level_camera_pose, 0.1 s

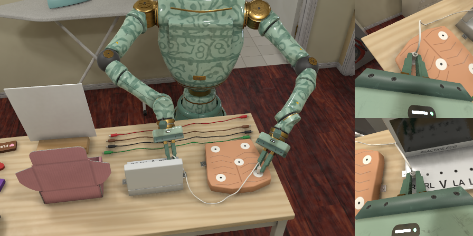R -44 1020 931, 15 71 -69, -98 1 -21, 11. L 281 1022 887, -49 65 -58, -75 2 67, 11. Base. Camera 1080, -2 66 75, 100 2 0
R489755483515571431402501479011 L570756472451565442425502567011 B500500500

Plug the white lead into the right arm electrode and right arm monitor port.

R489758483515571432402501479000 L570759472451566443426502567000
